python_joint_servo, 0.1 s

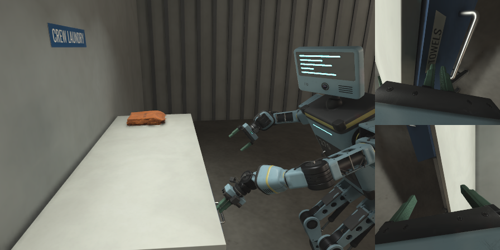R joints 85 58 -56 132 33 -81 -26, 547 -249 920, 77 3 -64, 64 1 77, 110. L joints 109 22 -108 73 37 -47 -8, 718 144 735, 69 0 -72, -72 0 -69, 13. Torso joints 355. Base. Camera 911 1191 1489, -4 -95 -29, -100 5 -2
right.servo_j([1.483, 1.005, -0.972, 2.304, 0.574, -1.413, -0.457])
right.gripper.move(0.110)
left.servo_j([1.909, 0.385, -1.888, 1.272, 0.648, -0.827, -0.146])
left.gripper.move(0.013)
torso.move(0.355)
base.move(0.000, 0.000, 0.000)

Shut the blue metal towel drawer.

right.servo_j([1.483, 1.004, -0.972, 2.303, 0.574, -1.413, -0.457])
left.servo_j([1.907, 0.375, -1.886, 1.243, 0.657, -0.814, -0.162])
left.gripper.move(0.014)
